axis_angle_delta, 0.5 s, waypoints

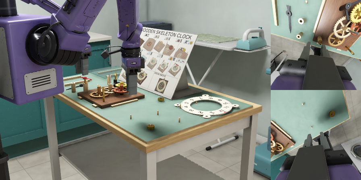R 359 -240 132, 0 0 -100, -56 -83 0, 30. L 436 143 122, 0 0 -100, -5 -100 0, 38. Base. Camera -486 -1072 501, 69 66 -30, 69 -73 -2

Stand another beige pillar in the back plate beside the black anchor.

right position: 0.0 0.1 0.0; rotation: -0.97 -0.25 -0.03 0.1
left position: 0.3 7.7 -2.6; rotation: -0.82 -0.54 0.17 0.1; gripper: 3.9
base: 0.0 0.0 0.0
